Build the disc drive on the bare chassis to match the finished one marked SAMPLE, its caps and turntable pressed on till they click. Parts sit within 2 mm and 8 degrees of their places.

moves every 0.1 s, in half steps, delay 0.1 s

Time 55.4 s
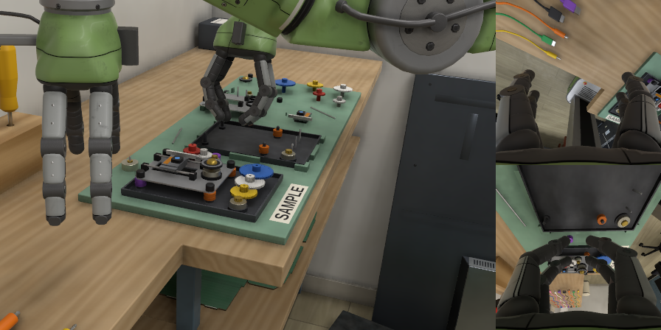C523 R499573463490595469595499469023t518481647i518519646m482519646r482481646e578536481 L468557375500600500485500599126t518574647i518426647m482426647r482574647e541518385

R475538473498510503500
R490536490498506503500
R498524499
hold
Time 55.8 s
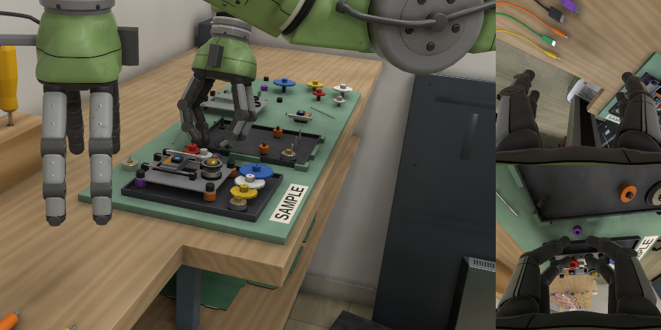C523 R494581458488594469593500463023t518481647i518519646m482519646r482481646e577538480 L468557375500600500485500599126t518574647i518426647m482426647r482574647e541518385

hold
hold
R503506502
R503512502
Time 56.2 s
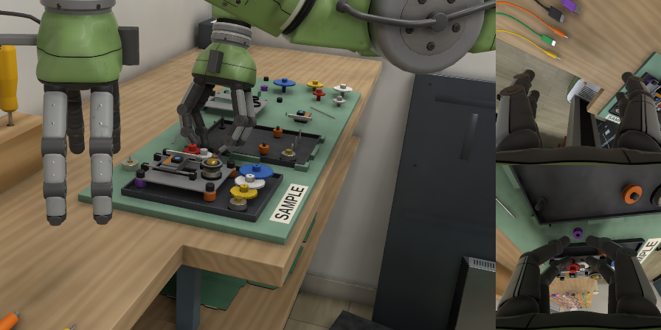C523 R494581458487594468593500462023t518481647i518519646m482519646r482481646e578539480 L468557375500600500485500599126t518574647i518426647m482426647r482574647e541518385

R502512501
R502510501
R503508500
R504504501
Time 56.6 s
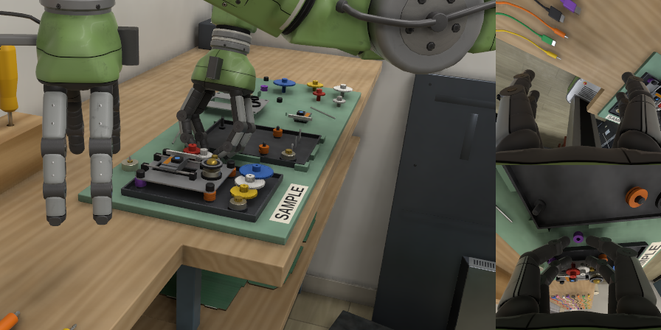C523 R494584458487594468593500462023t518481647i518519646m482519646r482481646e578539480 L468557375500600500485500599126t518574647i518426647m482426647r482574647e541518385

hold
R502500501
Rt500503500i500498500m500498500r500502500
Rt500505500i500496500m500495500r500504500
Rt500505500
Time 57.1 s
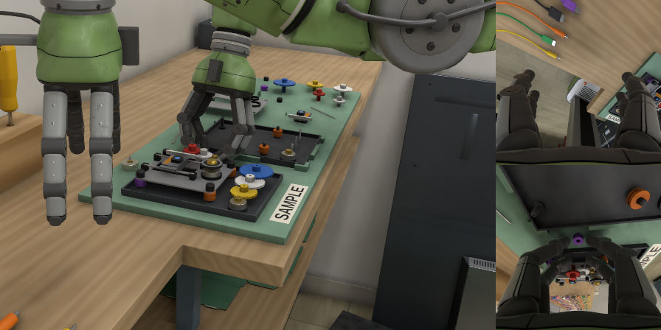C523 R494585458487594468593500462021t518482647i518519646m482519646r482482646e578539480 L468557375500600500485500599126t518574647i518426647m482426647r482574647e541518385

Rt500505499i500496500m500495500r500504500
Rt500502499i500499500m500499500r500501500
Rt500504499i500496499m500496499r500504499
R504498501500502500500
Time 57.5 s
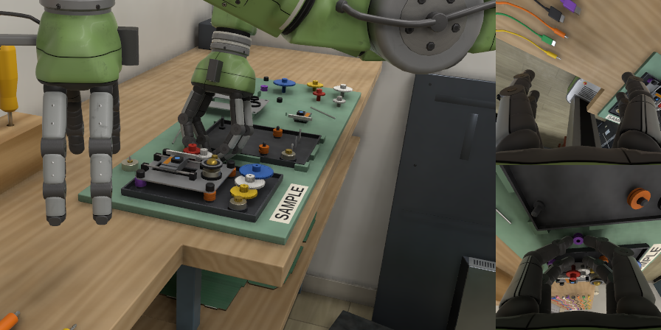C523 R494585458487594468593500462014t518486646i518515646m482514646r482485646e578539480 L468557375500600500485500599126t518574647i518426647m482426647r482574647e541518385

R503486502500508500500
R500474503500516500500t500503499i500496499m500498499
R498470503499526502500r500501500
R499472504499532502500r500501500
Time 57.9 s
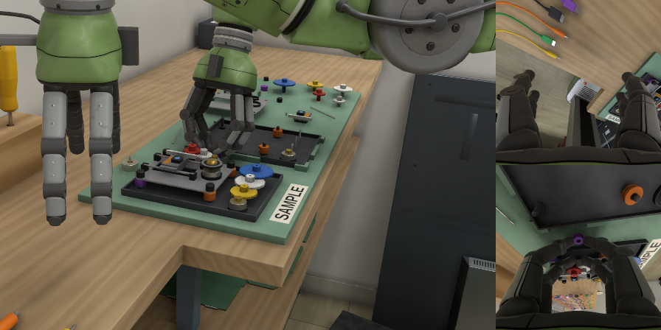C523 R494581458484594470589500454012t518487646i518515646m482511645r482488645e579539480 L468557375500600500485500599126t518574647i518426647m482426647r482574647e541518385

R499472507500536500500
R497474510500538500500
R496476512500536500500
R495478516500536500500
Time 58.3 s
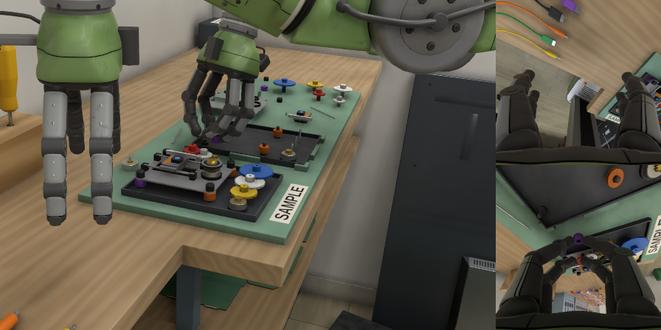C523 R492576460476594475573500432012t518487646i518515646m482510645r482489645e581540479 L468557375500600500485500599126t518574647i518426647m482426647r482574647e541518385

R492480519500538500500
R493484522500538500500
R493488525500536500500
R493494528500536500500
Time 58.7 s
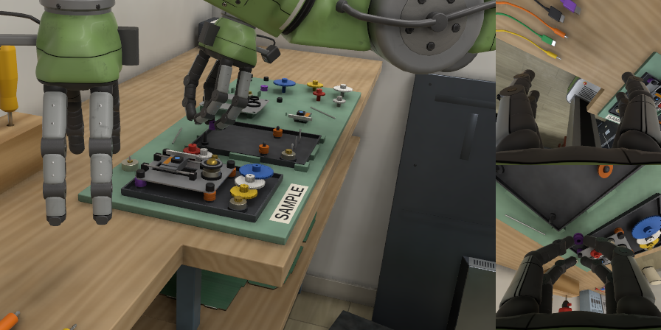C523 R490572465470594482551500414012t518487646i518515646m482510645r482489645e581540479 L468557375500600500485500599126t518574647i518426647m482426647r482574647e541518385

R492496529500536500500
R492500529502538501500
R493504528502538501500
R495506526500536500500
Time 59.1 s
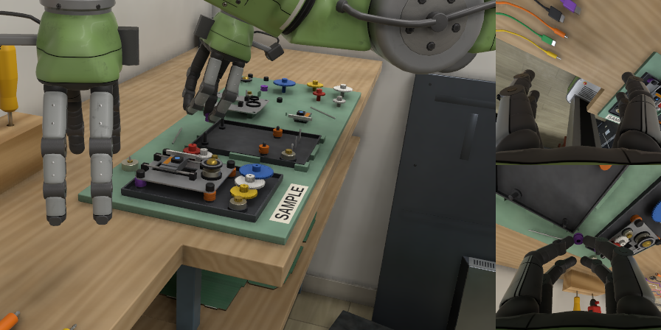C523 R488572471467594492524500403012t518487646i518515646m482510645r482489645e581540479 L468557375500600500485500599126t518574647i518426647m482426647r482574647e541518385

R495510526500536500500
R495514522500536500500
R498520516502534501500
R501522508502528501500
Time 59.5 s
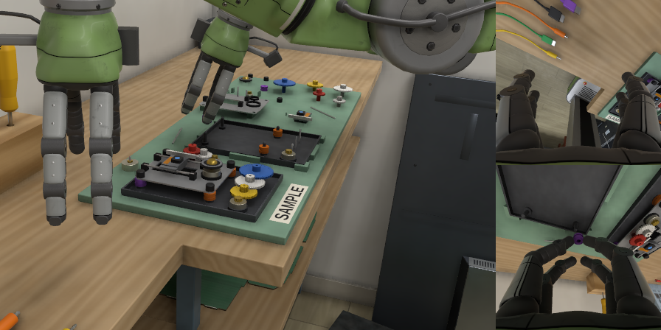C523 R486575476466594501497500400012t518487646i518515646m482510645r482489645e581541479 L468557375500600500485500599126t518574647i518426647m482426647r482574647e541518385

R503514505500516500500
R503502502
hold
hold
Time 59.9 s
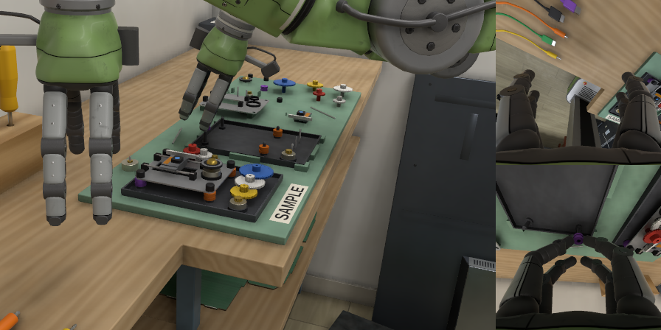C523 R487577477466594505487500401012t518487646i518515646m482510645r482489645e581542479 L468557375500600500485500599126t518574647i518426647m482426647r482574647e541518385

R502500501497500500500
R502504501494500501500
R503504502494500501500
R503504502
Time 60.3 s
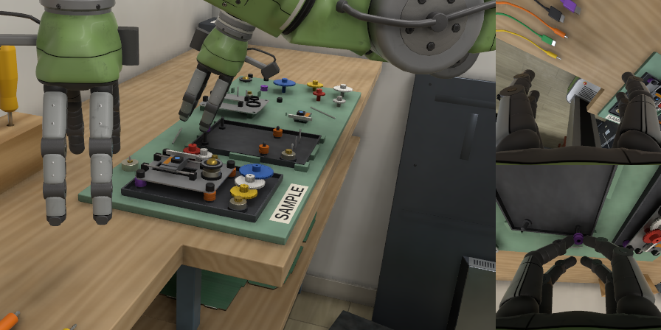C523 R487578477466594502487497401012t518487646i518515646m482510645r482489645e581542479 L468557375500600500485500599126t518574647i518426647m482426647r482574647e541518385

R502504501
R502504501
R503502500
hold
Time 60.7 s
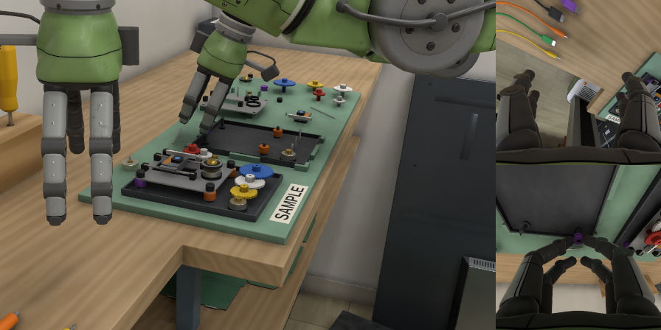C523 R487579477466594502487497401012t518487646i518515646m482510645r482489645e582543480 L468557375500600500485500599126t518574647i518426647m482426647r482574647e541518385

hold
hold
hold
R502504501
R502510501
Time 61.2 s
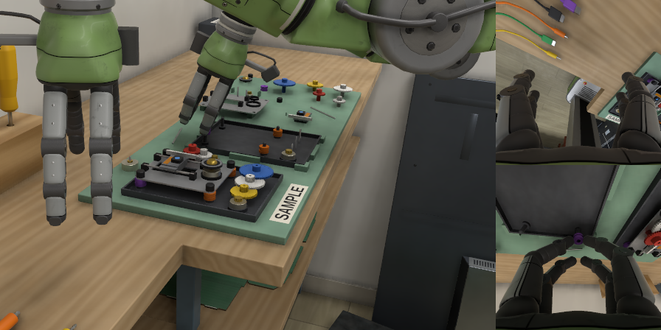C523 R487580477466594502487497401012t518487646i518515646m482510645r482489645e582543480 L468557375500600500485500599126t518574647i518426647m482426647r482574647e541518385

R502512501
R503512500
R503510500
R502506501i500497499
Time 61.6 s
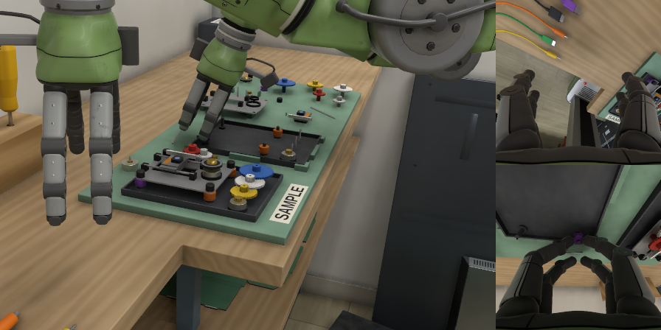C523 R487582477466594502487497401012t518487646i518515646m482510645r482489645e582543480 L468557375500600500485500599126t518574647i518426647m482426647r482574647e541518385

R502502501t500501500i500499500
Rt500499500i500501500m500501500r500499500
Rt500498500i500501500m500502500r500498500
Rt500498500i500502500m500503500r500497500
Rt500497500i500503500m500503500r500497500
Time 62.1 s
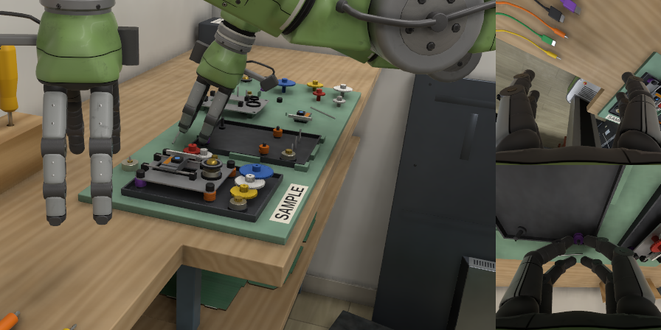C523 R486583477466594502487497401015t518485647i518516646m482511645r482488645e582544480 L468557375500600500485500599126t518574647i518426647m482426647r482574647e541518385

Rt500497500m500504501r500496501
Ri500501500m500504501r500496501
R503494502t500498500i500501500m500505501r500496501
R503474505500502500500t500498500i500501500m500504501r500496501
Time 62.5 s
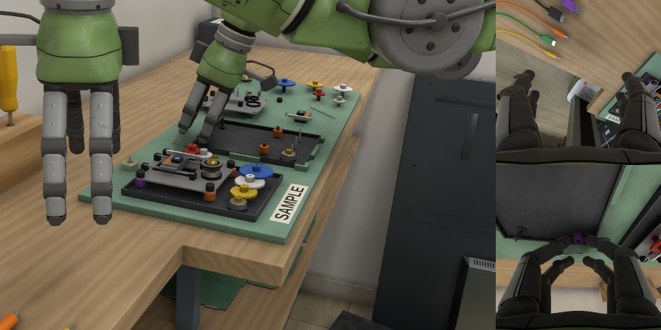C523 R486583477466594502487497401020t518482647i518518647m482516646r482484646e582544480 L468557375500600500485500599126t518574647i518426647m482426647r482574647e541518385

R506452512500504497500
R513448541499508494500i500501500
R522456576499514492500m500501500r500499500
R528476596499516489500
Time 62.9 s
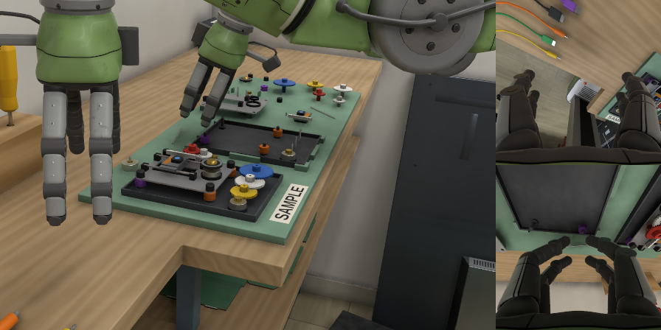C523 R488574484468595503482497402023t518481647i518519647m482519646r482481647e581541482 L468557375500600500485500599126t518574647i518426647m482426647r482574647e541518385

R529492605500516487500
R531498606499516489500
R532500607499516489500
R532500607499518489500
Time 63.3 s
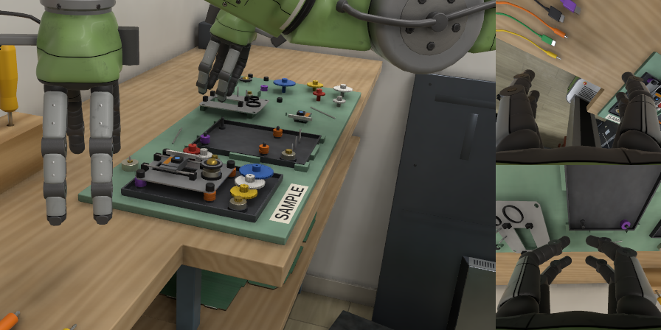C523 R495572506477597504471497404023t518480647i518519647m482519646r482480647e580538488 L468557375500600500485500599126t518574647i518426647m482426647r482574647e541518385

R531500606499518489500
R531502606497516488500
R529500605499516489500
R531500603497516490500
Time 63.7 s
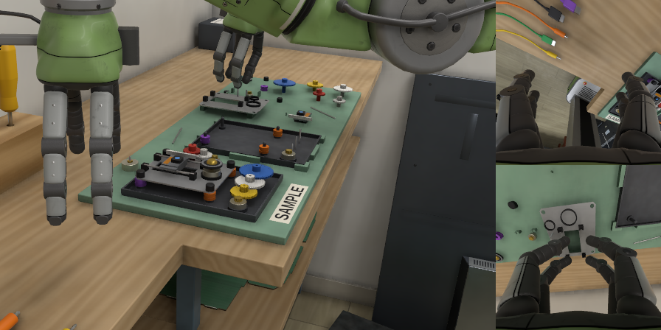C523 R502572529486599504459498409023t518480647i518519647m482519646r482480647e576535496 L468557375500600500485500599126t518574647i518426647m482426647r482574647e541518385

R532500604497516490500
R532502604497516490500
R532506602497516490500
R528520594497516490500
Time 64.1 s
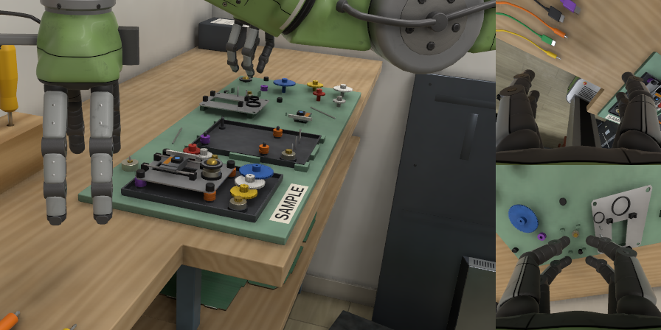C523 R509573552494600502448499415023t518480647i518519647m482519646r482480647e572530508 L468557375500600500485500599126t518574647i518426647m482426647r482574647e541518385

R525532578498514493500
R517540549499510494500
R508540522500506497500
R503526505501504498500
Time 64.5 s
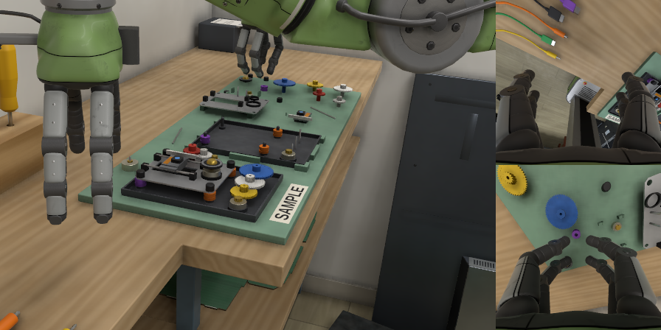C523 R514581567499600500440499420023t518480647i518519647m482519646r482480647e570529515 L468557376500600500485500599126t518574647i518426647m482426647r482574647e541518385

hold
hold
hold
hold
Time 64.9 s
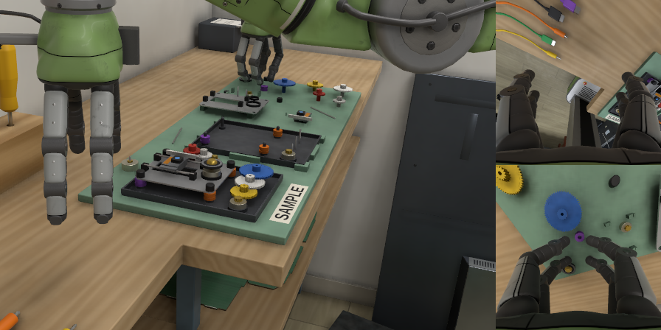C523 R514583567500600500439500421023t518480647i518519647m482519646r482480647e570530515 L468557375500600500485500599126t518574647i518426647m482426647r482574647e541518385

hold
R501506498
R501512496
R501512496
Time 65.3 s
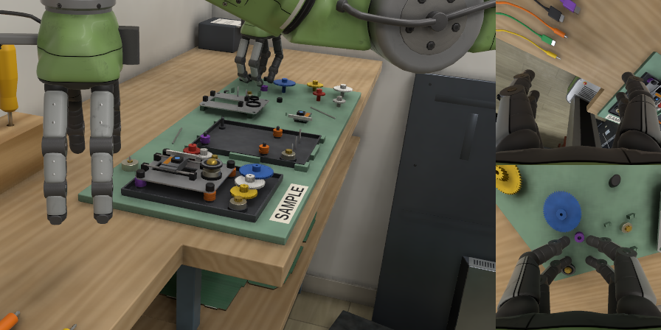C523 R514584567500600500439500421023t518480647i518519647m482519646r482480647e570530515 L468557375500600500485500599126t518574647i518426647m482426647r482574647e541518385

R501510498
R500506500
R503504500
hold
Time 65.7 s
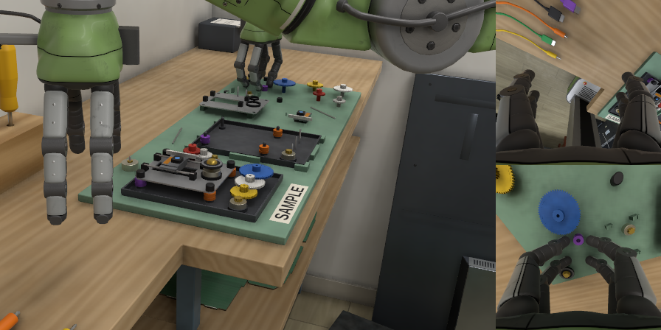C523 R514586567500600500439500421023t518480647i518519647m482519646r482480647e570531515 L468557375500600500485500599126t518574647i518426647m482426647r482574647e541518385

hold
Rt500503500i500497500m500498500r500503500
Rt500505500i500495500m500495500r500505500
Rt500505500r500505500
Rt500505500i500495500m500495500r500505500
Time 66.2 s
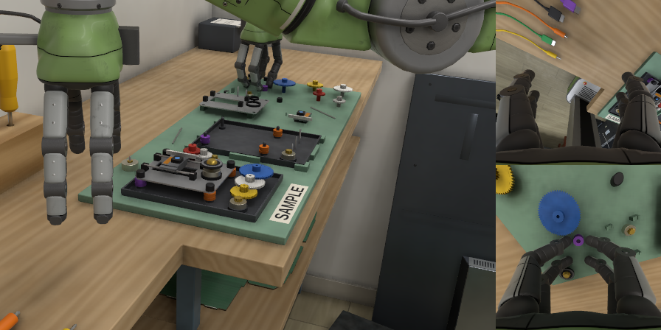C523 R514586567500600500439500421016t518485647i518516647m482516646r482484647e571531515 L468557375500600500485500599126t518574647i518426647m482426647r482574647e541518385

Rt500503499i500496499m500497499r500504499
Rt500503499i500495499m500496499r500504499
R502498501t500503499i500494498m500496499r500504499
R501484498r500503499
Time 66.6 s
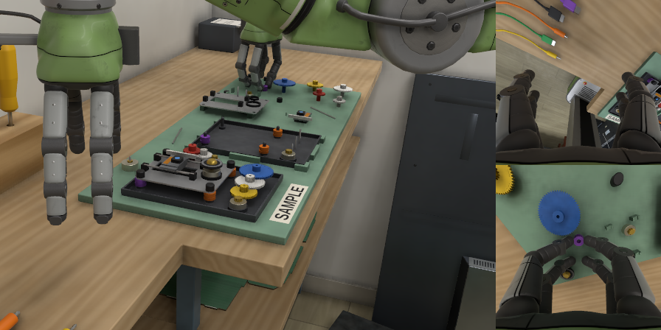C523 R514586567500600500439500421012t518487646i518515647m482512646r482489646e570531515 L468557375500600500485500599126t518574647i518426647m482426647r482574647e541518385

R501466493t500503499
R494454472
R487452449
R480464428
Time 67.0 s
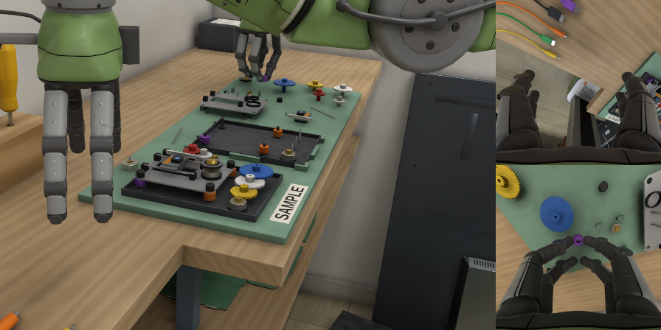C523 R512578561499600501439500421012t518487647i518514647m482510645r482490645e570529512 L468557376500600500485500599126t518574647i518426647m482426647r482574647e541518385

R475480412
R473490405
R473496405
R475500406
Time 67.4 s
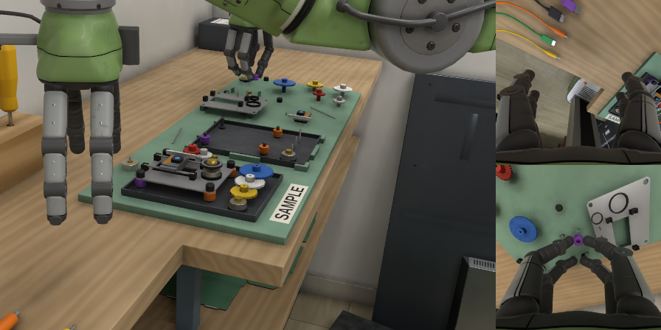C523 R506575541500600501439501421012t518487647i518514647m482510645r482490645e570531503 L468557375500600500485500599126t518574647i518426647m482426647r482574647e541518385

R475500406
R475500406
R475498406
R475498406
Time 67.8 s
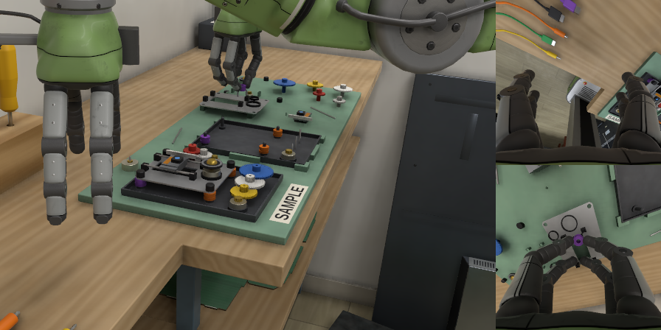C523 R499575521500600501439501421012t518487647i518514647m482510645r482490645e569533494 L468557375500600500485500599126t518574647i518426647m482426647r482574647e541518385

R477500410
R479502420
R482506432
R489516456
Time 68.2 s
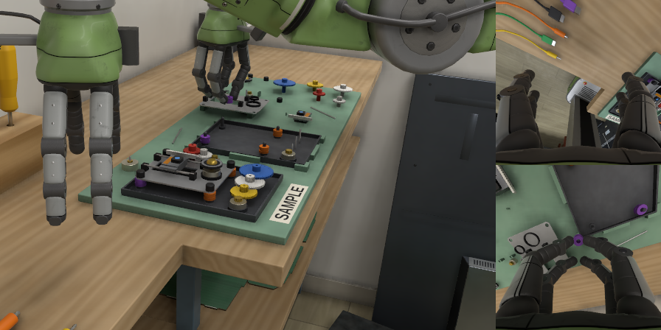C523 R494576503500600501439501421012t518487647i518514647m482510645r482490645e567534488 L468557375500600500485500599126t518574647i518426647m482426647r482574647e541518385

R496520476
R500514490
hold
R502498501499500502500
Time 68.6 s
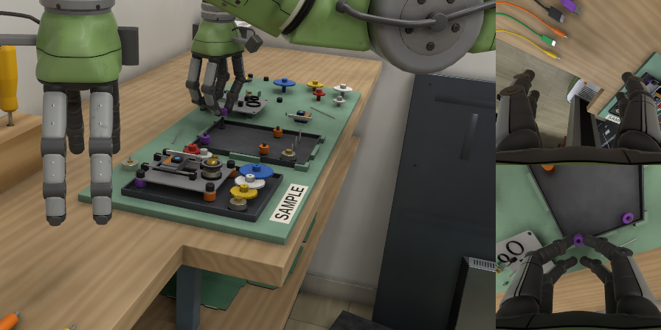C523 R493579499500600500439500421012t518487647i518514647m482510645r482490645e567535487 L468557375500600500485500599126t518574647i518426647m482426647r482574647e541518385

hold
hold
R503502502
hold
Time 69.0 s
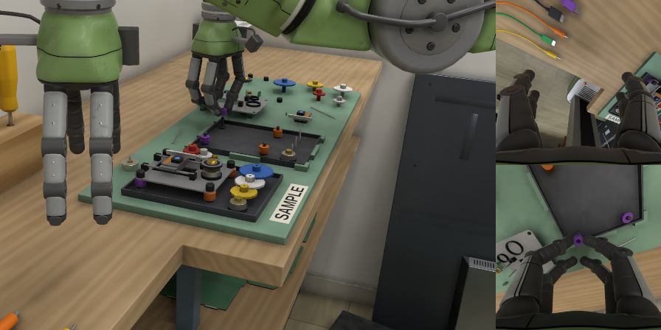C523 R493579499500600500439500421012t518487647i518514647m482510645r482490645e567535487 L468557375500600500485500599126t518574647i518426647m482426647r482574647e541518385

R503502500
R503504500
R503506500
R502504501
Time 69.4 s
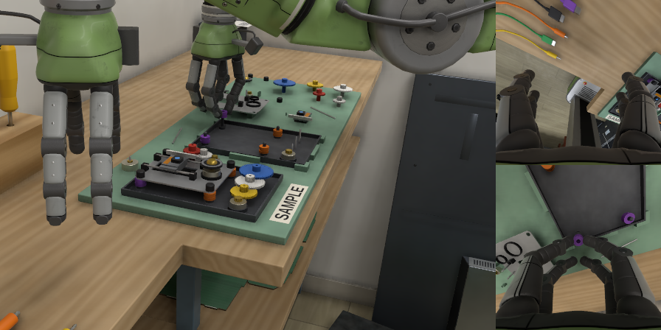C523 R493580499500600500439500421012t518487647i518514647m482510645r482490645e567536487 L468557375500600500485500599126t518574647i518426647m482426647r482574647e541518385

R502502501
hold
hold
hold
R503504500
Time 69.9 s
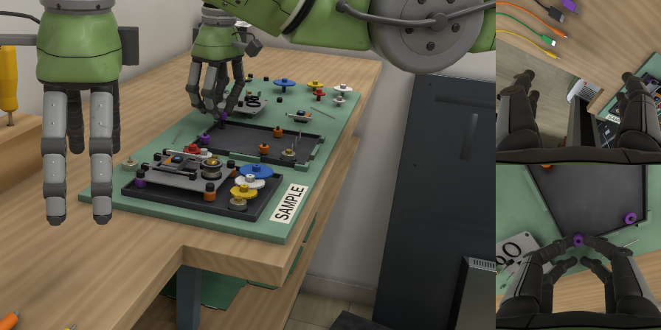C523 R493581499500600500439500421012t518487647i518514647m482510645r482490645e567536487 L468557375500600500485500599126t518574647i518426647m482426647r482574647e541518385

R503510500
R502512501
R502512501
R502510501502500501500
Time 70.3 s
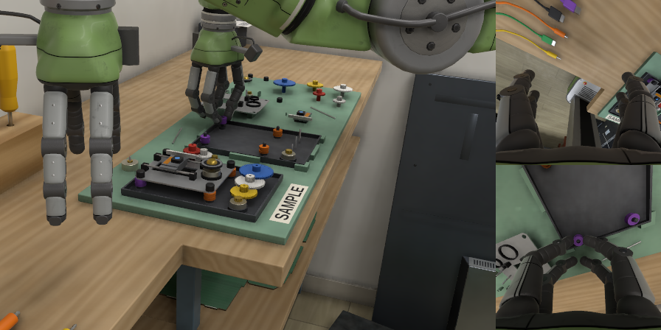C523 R493584499500600500439500421012t518487647i518514647m482510645r482490645e568537487 L468557375500600500485500599126t518574647i518426647m482426647r482574647e541518385

R503506500i500497499
Rt500501500i500499500
Rt500499500i500501500m500501500r500499500
Rt500498500i500501500m500502500r500498500
